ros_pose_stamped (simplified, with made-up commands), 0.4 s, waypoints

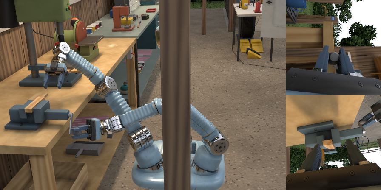R 213 -607 1032, 79 1 -62, -1 100 0, 62. L 435 -429 885, 73 -67 13, -18 -1 98, 25. Camera 1903 157 1636, -92 -17 -35, -16 99 -4
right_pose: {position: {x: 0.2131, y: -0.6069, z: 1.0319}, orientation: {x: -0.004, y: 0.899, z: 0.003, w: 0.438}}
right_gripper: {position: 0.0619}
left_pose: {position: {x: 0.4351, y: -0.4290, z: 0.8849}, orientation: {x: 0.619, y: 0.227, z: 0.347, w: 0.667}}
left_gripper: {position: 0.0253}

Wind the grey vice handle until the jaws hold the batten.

right_pose: {position: {x: 0.2139, y: -0.6075, z: 1.0323}, orientation: {x: -0.005, y: 0.898, z: 0.002, w: 0.441}}
left_pose: {position: {x: 0.4442, y: -0.4271, z: 0.8942}, orientation: {x: 0.617, y: 0.231, z: 0.344, w: 0.669}}
left_gripper: {position: 0.0002}
